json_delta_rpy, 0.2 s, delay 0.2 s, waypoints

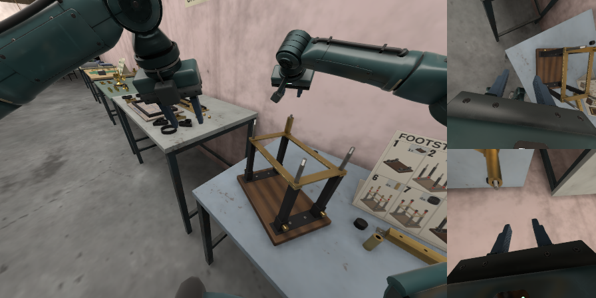R 628 -352 367, 61 -50 -61, 63 77 0, 43. L 463 11 358, 32 -19 -93, -13 -98 16, 51. Base. Head -10 34. Camera 117 -15 502, 82 -14 -56, -17 -98 0

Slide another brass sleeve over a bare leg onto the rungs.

{"right": {"position": {"x": 0.0, "y": -0.3, "z": -0.5}, "rotation": {"roll": -0.1, "pitch": -0.1, "yaw": -0.6}}, "left": {"position": {"x": 0.3, "y": 0.5, "z": 0.6}}, "base": {"forward": -12.7, "left": -3.0, "turn_left": -11.9}, "head": {"pan": 0.1, "tilt": 0.1}}
